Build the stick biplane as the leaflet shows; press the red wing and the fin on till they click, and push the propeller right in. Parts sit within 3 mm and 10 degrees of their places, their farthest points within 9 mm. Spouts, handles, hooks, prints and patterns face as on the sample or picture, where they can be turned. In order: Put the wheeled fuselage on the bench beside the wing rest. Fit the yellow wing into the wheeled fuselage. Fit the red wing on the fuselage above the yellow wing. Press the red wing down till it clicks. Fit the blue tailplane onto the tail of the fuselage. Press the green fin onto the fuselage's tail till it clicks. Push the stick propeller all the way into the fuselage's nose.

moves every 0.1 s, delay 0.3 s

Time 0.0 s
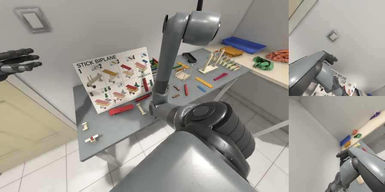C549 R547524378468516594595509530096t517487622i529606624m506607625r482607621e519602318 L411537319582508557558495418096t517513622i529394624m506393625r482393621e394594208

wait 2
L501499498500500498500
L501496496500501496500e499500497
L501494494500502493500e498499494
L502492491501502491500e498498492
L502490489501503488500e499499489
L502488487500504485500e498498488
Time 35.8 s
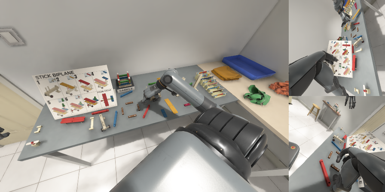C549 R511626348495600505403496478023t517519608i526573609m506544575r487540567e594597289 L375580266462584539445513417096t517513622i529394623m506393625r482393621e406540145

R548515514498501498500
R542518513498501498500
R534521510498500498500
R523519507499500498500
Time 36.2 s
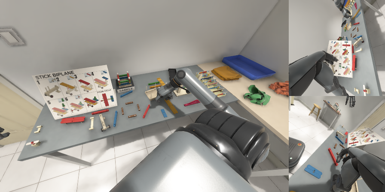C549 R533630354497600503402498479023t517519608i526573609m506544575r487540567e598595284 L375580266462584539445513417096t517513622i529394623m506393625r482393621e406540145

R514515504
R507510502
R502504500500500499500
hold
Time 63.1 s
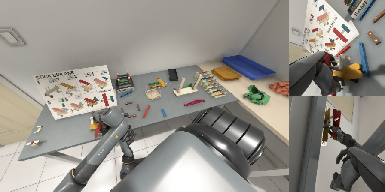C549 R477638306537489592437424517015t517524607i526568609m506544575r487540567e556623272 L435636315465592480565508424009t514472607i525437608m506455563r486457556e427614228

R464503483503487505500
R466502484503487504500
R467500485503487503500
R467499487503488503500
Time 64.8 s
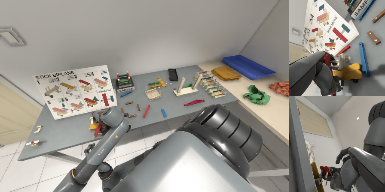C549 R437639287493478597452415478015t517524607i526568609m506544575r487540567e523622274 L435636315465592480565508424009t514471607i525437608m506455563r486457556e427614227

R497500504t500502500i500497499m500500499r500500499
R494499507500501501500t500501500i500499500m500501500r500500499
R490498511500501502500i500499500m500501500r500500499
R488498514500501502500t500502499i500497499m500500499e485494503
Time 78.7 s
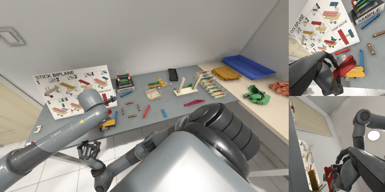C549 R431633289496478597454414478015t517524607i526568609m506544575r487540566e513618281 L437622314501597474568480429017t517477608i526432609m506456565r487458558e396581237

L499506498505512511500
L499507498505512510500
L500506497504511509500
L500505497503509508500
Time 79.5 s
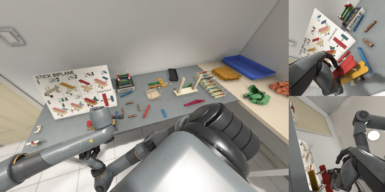C549 R431633289495478597454414478015t517524607i526568609m506544575r487540566e513618281 L435627314466593489544506410017t517477608i526432609m506456565r487458558e394576237

hold
L499502500
L500504500500501500500
L500504500501502500500
L500504500
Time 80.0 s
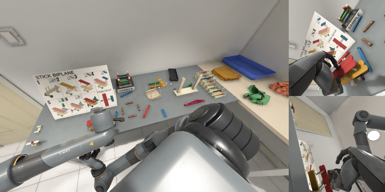C549 R431633289495478597454414478015t517524607i526568609m506544575r487540566e513618281 L435627314463593491541508409017t517477608i526432609m506456565r487458558e394576237

hold
hold
hold
L500500499
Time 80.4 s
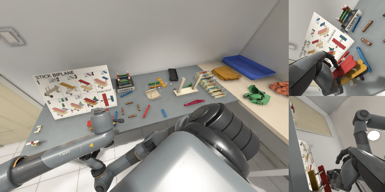C549 R431633289495478597454414478015t517524607i526568609m506544575r487540566e513618281 L435629314463593493540509409017t517477608i526432609m506456565r487458558e394576236

L500501499
L500503500
L500504500499499500500
L500505500e500499501
L500506500e500499501
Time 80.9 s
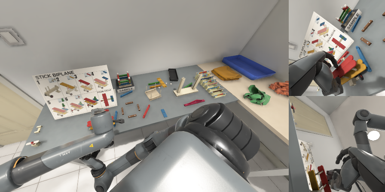C549 R431633289495478597454414478015t517524607i526568609m506544575r487540566e513618281 L435629314463593493540509409017t517477608i526432609m506456565r487458558e393577236

L500505500
L501504500
hold
Li500506498m500499499r500499499
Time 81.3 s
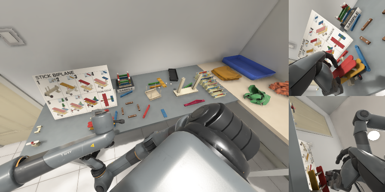C549 R431633289495478597454414478015t517524607i526568609m506544575r487540566e513618281 L435632314463593492541508409017t517477608i526432609m506456565r487458558e394577237

Lt501495498i499507497
Lt501494498i499508497
Lt501495499i500507498
Lt500498499i500502499
Lt500501500i500499500
Lt500502500i500498500
Lt500503500i500498500
Lt500503500i500497500
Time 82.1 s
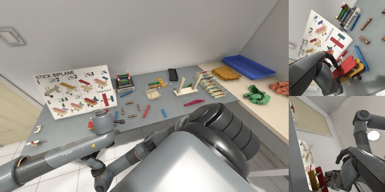C549 R431633289495478597454414478015t517524607i526568609m506544575r487540566e513618281 L435632314463593492541508409017t517477608i526431609m506455564r486457557e394577237

Lt500504500i500496500
L500499500t500502500m500501504r500501503
Lm500501507r500501505
Lt501500500m500501508r500501505
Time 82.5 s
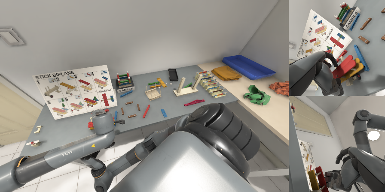C549 R431633289495478597454414478015t517524607i526568609m506544575r487540566e513618281 L435633314463593492540508409022t516480607i526429609m506455564r486457557e394577237

Lm500500506r500501506
Lm500500504r500501505
L500499500
L500498500
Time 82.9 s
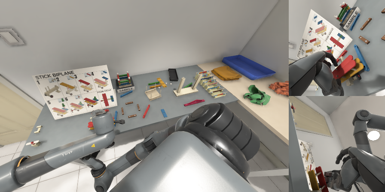C549 R431633289495478597454414478015t517524607i526568609m506544575r487540566e513618281 L435632314463593492540508409024t517482608i526426609m506456571r487459562e394577237

L500497500m500500501r500500501
L500494500
L500492500
L500491500
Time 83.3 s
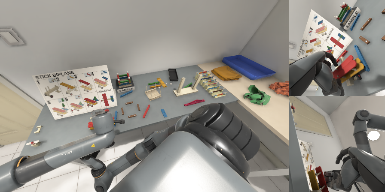C549 R431633289495478597454414478015t517524607i526568609m506544575r487540566e513618281 L435632314463593492540508409024t517482608i526426609m506456574r487460566e394577237

L500493500
L500496500
hold
hold
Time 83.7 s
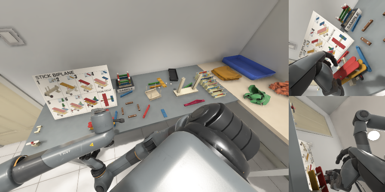C549 R431633289495478597454414478015t517524607i526568609m506544575r487540566e513618281 L435629314463593492540508409024t517482608i526426609m506456575r487460567e394576237

hold
L500500500500502499500t500495500i500505500
L500499500500505498500
L500499499499508498500i500505500
L500499499498511497500t500498500i500506500
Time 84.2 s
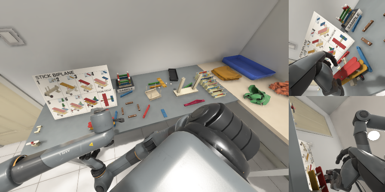C549 R431633289495478597454414478015t517524607i526568609m506544575r487540566e513618281 L435628314463593492540508409024t517482608i526426609m506456575r487460567e393576237

L500499500498514496500i500505500
L500499500498516496500t500498500i500506500e488487485
L500498500498517496500t500497500i500506500
L500498500498517495500t500496500i500506500
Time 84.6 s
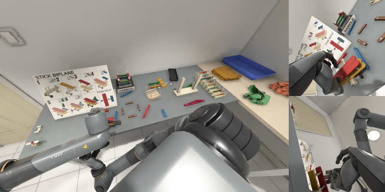C549 R431633289495478597454414478015t517524607i526568609m506544575r487540566e513618281 L435628314466594495528505404015t517477608i526433609m506456575r487460567e391574233

L501499500498517495500t500496500i500506500
L500499500497517495500t500496500i500506500
L500499501497517495500t500496500i500506500
L500499501498517495500t500496500i500506500
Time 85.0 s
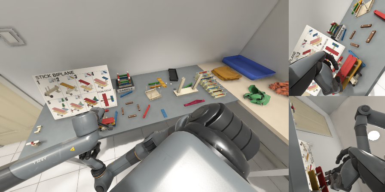C549 R431633289495478597454414478015t517524607i526568609m506544575r487540566e513618281 L436627314471596500503501400008t517473608i525440609m506456575r487460567e386569227

L500499500498517495500t500496500i500505500e494484491
L499500500497517496500t500496500i500503499
L499501500497517496500t500495499
L500501501498517495500t500495500
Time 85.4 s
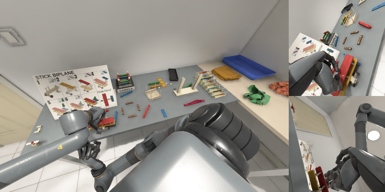C549 R431633289495478597454414478015t517524607i526568609m506544575r487540566e513618281 L436627315478598503477498403000t518469608i524448610m506456575r487460567e383564222

L500501501498517495500t500495500
L500502500497517495500t500495500
L500501501497517495500t500495500
L500501501498517496500t500498499i500503499
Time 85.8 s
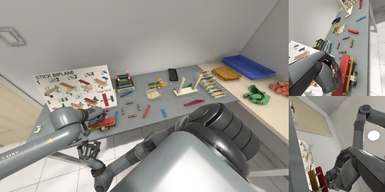C549 R431633289495478597454414478015t517524607i526568609m506544575r487540566e513618281 L436628315485599504453496412000t517463608i524450609m506456575r487460567e382557220

L499502501498517496500m500500497r500500498
L500502501497517496500t501499498r500500497
L501501501497515496500m500500497r500500497e503496511
L501501500498513496500m500500497r500500497
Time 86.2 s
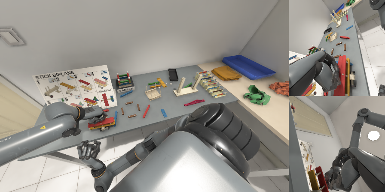C549 R431633289496478597454414478015t517524607i526568609m506544575r487540566e513618281 L436628315492600503434497425000t517460608i524449609m506456575r487460567e382551222

L500501500499510497500m500500497
L500500500499506498500r500499498
L500500499499503499500
hold
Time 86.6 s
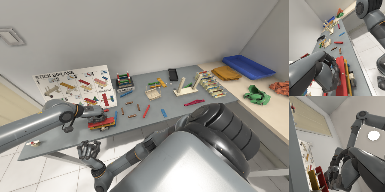C549 R431633289495478597454414478015t517524607i526568609m506544575r487540566e513618281 L436629316499600501418500443000t517461607i524450609m506456571r487460563e383549226

hold
hold
L500502500
L500505501
L500508501t500498499i500501499
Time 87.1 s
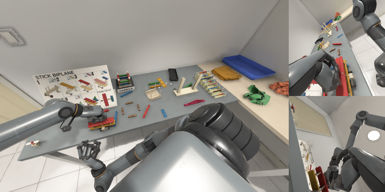C549 R431633289495478597454414478015t517524607i526568609m506544575r487540566e513618281 L436629315500600500416500446000t517461607i524450609m506456569r487459561e383551227

L500509500
L500509500
L500508500
L500510499t501493497i499506496
